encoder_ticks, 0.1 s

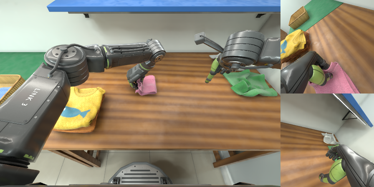R joints 120 60 -114 127 -119 92 -72, 460 -294 154, 13 -1 -99, 75 -66 11, 60, tips 15 9 124, 21 84 125, 4 84 125, -12 85 122, -28 87 109. L joints 90 -1 -102 62 79 -102 156, 539 11 21, 10 -17 -98, 1 -98 17, 5, tips 15 -30 124, 21 -50 126, 3 -50 126, -12 -48 122, -28 -49 109. Torso joints 305. Base. Head 0 52. Camera 97 -2 488, 62 0 -78, 0 -100 0
3416,2726,750,3489,690,3089,1225,60,15,9,124,21,84,125,4,84,125,-12,85,122,-28,87,109,3073,2032,892,2759,2950,887,3822,5,15,-30,124,21,-50,126,3,-50,126,-12,-48,122,-28,-49,109,305,0,0,2048,2047,2634

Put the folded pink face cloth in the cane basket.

3417,2726,750,3489,690,3090,1225,60,15,9,124,21,84,125,4,85,125,-13,84,122,-28,87,109,3078,2031,897,2761,2953,880,3823,0,20,-75,102,18,-26,113,6,-35,118,-12,-47,122,-28,-49,109,305,0,0,2048,2049,2634
